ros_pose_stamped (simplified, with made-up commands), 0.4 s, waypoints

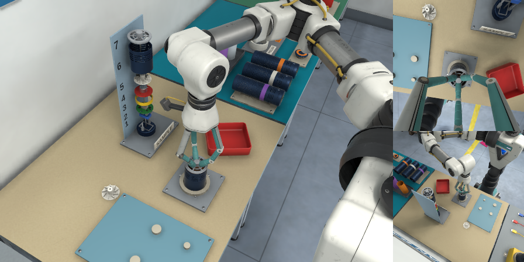R 422 -75 104, 0 0 -100, -17 -98 0, 10, tips 0 -11 199, 9 7 199, -10 5 199. Camera 121 382 785, 39 -57 -72, -79 -61 6
pose: {position: {x: 0.4223, y: -0.0746, z: 0.1036}, orientation: {x: 0.996, y: -0.087, z: -0.002, w: 0.002}}
gripper: {position: 0.0097}
thumb: {thumb_x: 0.0000, thumb_y: -0.0108, thumb_z: 0.1985}
index: {index_x: 0.0090, index_y: 0.0066, index_z: 0.1988}
middle: {middle_x: -0.0104, middle_y: 0.0054, middle_z: 0.1990}

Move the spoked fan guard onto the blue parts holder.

pose: {position: {x: 0.4224, y: -0.0751, z: 0.1089}, orientation: {x: 0.996, y: -0.086, z: -0.002, w: 0.001}}
gripper: {position: 0.0000}
thumb: {thumb_x: 0.0000, thumb_y: 0.0013, thumb_z: 0.1945}
index: {index_x: -0.0043, index_y: -0.0054, index_z: 0.1918}
middle: {middle_x: 0.0066, middle_y: -0.0025, middle_z: 0.1920}
